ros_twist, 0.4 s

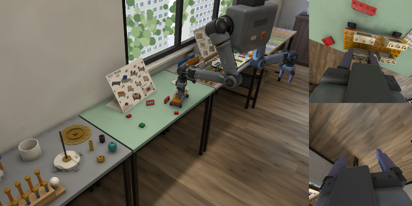R -56 -603 77, 0 0 -100, -97 26 0, 94. L 227 321 85, 0 0 -100, 50 -87 0, 47. Base. Camera -1004 1425 1080, 69 -48 -54, -57 -82 0

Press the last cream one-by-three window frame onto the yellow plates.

right_twist: {linear: {x: 0.000, y: 0.000, z: 0.000}, angular: {x: 0.00, y: 0.00, z: 0.00}}
right_gripper: {position: 0.094}
left_twist: {linear: {x: -0.006, y: -0.003, z: -0.019}, angular: {x: 0.00, y: 0.00, z: 0.00}}
left_gripper: {position: 0.037}
cmd_vel: {linear: {x: 0.000, y: 0.000}, angular: {z: 0.000}}
